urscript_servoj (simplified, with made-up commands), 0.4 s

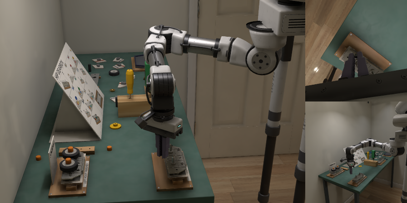R joints 27 95 -92 118 93 -85 -140, 605 227 113, 0 0 -100, 78 -63 0, 8. Torso joints 651. Base. Camera 713 1332 781, -7 -91 -41, -100 8 -1
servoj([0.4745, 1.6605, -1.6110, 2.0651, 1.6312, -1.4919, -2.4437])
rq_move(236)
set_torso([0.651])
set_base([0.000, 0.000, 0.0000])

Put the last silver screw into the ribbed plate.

servoj([0.4811, 1.6402, -1.6581, 2.1885, 1.5853, -1.4568, -2.4721])
rq_move(255)
set_torso([0.648])
